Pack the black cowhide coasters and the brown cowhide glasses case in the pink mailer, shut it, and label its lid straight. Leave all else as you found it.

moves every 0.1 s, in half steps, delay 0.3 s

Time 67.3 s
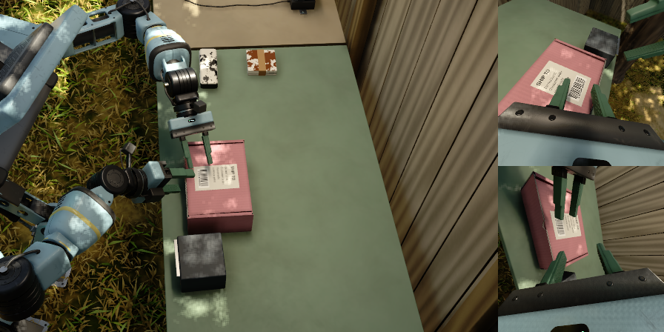C554 R484839476573553542555417510060e405800386 L490853504526558422405500469055e439830613

R509490456495498508500 L467464574
R504494473496500505500 L471470565
R501498487 L480478546
L488486529
hold
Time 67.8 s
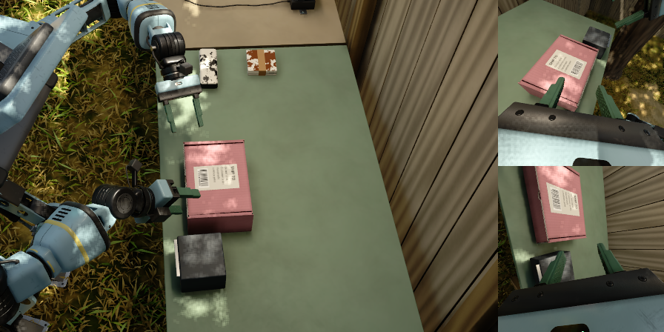C554 R487835461568561541561422516060e398796381 L481843524526557422405500469060e423827628

L499500503
hold
hold
hold
hold
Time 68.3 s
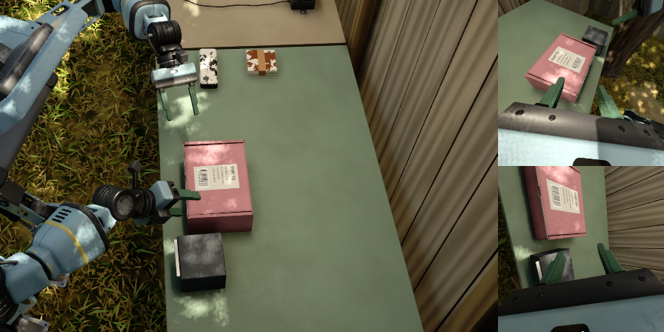C554 R487835460568562540561422516060e398796381 L480841528525557422405500469060e420826631

hold
hold
hold
hold
hold
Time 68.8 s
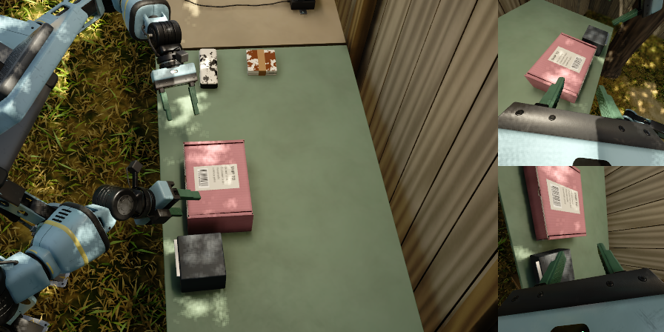C554 R487835460568562540561422516060e398796381 L480841528525557422405500469060e420826631

done
